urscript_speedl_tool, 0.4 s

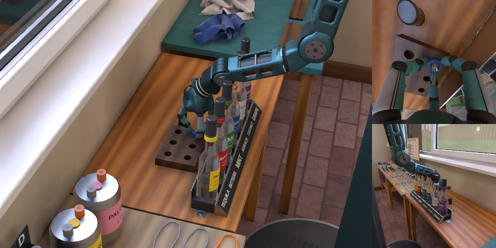R 65 1132 1455, 0 100 0, 92 0 -40, 31, tips 0 -23 153, 22 13 152, -19 11 153. Base. Camera 1174, 2 60 80, 100 -3 0

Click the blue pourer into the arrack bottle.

speedl(in_tool([-0.001, -0.001, 0.001, 0.00, 0.00, 0.00]), a=5)
rq_move(235)
set_thumb([0.000, 0.037, -0.018])
set_index([-0.047, -0.026, -0.024])
set_middle([0.048, -0.027, -0.029])
set_base([0.000, 0.000, 0.000])
